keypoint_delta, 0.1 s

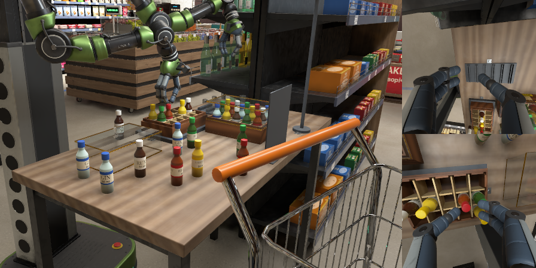R -112 310 1299, -8 99 -14, -54 -16 -83, 32, tips 0 -25 145, 12 24 146, -12 24 146. L 134 182 1726, -12 99 10, 73 16 -66, 32, tips 0 26 145, 12 -24 147, -12 -24 147. Base. Camera 1283, 1 32 95, 100 -3 0

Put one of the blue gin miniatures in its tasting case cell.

R477480454498499496500500505t500500500i500500500m500501500 L500500500503501497497499503t500500500i500499500m500500500 B500500500
